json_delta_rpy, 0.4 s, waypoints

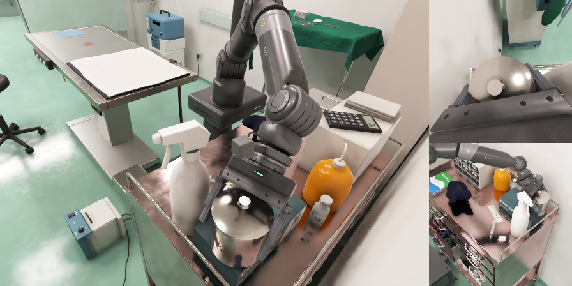R 637 -615 1035, 14 -68 -72, -98 -20 0, 100. Camera 766 -811 1403, -54 56 -62, 68 73 7

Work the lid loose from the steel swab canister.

{"arm": {"position": {"x": -0.1, "y": 0.2, "z": 1.9}, "rotation": {"roll": -0.3, "pitch": -0.4, "yaw": 0.0}, "grip": 0.82}}
